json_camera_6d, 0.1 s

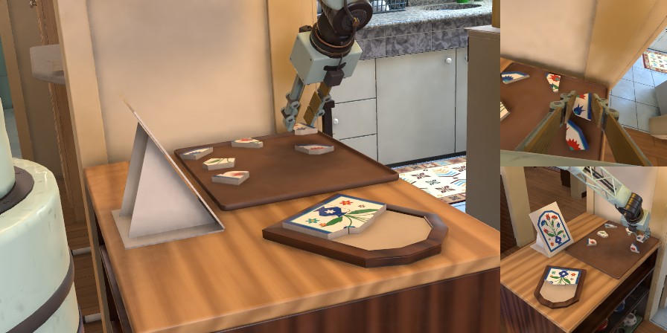R 116 -113 1614, -20 59 78, 90 -20 38, 43. Camera 439, -7 -95 -29
{"arm": {"position": [0.116, -0.113, 1.614], "rotation": [-0.387, -0.781, 0.490, 0.900, -0.204, 0.385], "gripper": 0.043}}

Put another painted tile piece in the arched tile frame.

{"arm": {"position": [0.115, -0.110, 1.605], "rotation": [-0.400, -0.769, 0.499, 0.889, -0.192, 0.416], "gripper": 0.027}}
